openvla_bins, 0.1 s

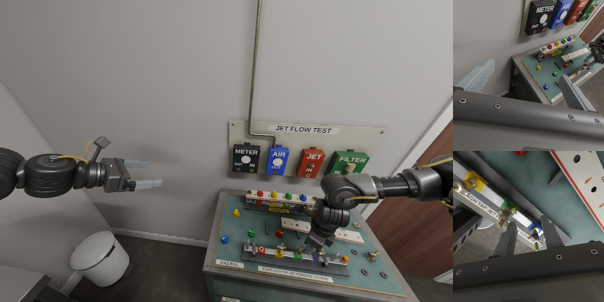R 317 360 573, 0 84 55, 68 -40 61, 41. L -245 72 485, 65 9 75, 67 40 -63, 110. Base. Camera 713, 0 -84 -55

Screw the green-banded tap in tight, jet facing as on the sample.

125 130 126 128 128 128 95 128 128 128 128 128 128 255 128 128 128
